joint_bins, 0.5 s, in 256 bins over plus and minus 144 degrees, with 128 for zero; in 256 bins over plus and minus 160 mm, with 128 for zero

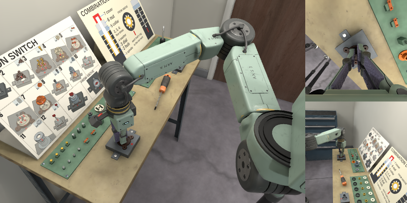R joints 67 106 -86 125 -75 85 1, 616 -21 860, 1 -1 -100, 84 -55 1, 5. Torso joints 611. Base. Camera 359 332 1457, 28 -65 -71, -90 -43 4

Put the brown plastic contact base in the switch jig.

129 127 128 128 128 128 124 0 128 128 128 128
